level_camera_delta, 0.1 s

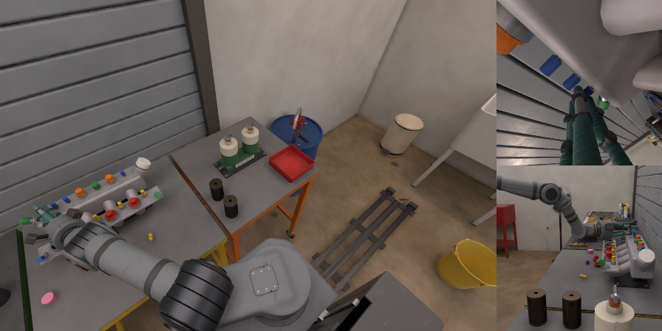R -749 698 394, -87 5 49, 4 100 -2, 16. Base. Camera 1712, 0 76 65, 100 0 0

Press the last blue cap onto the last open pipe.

R499525501497500495485 B500500500
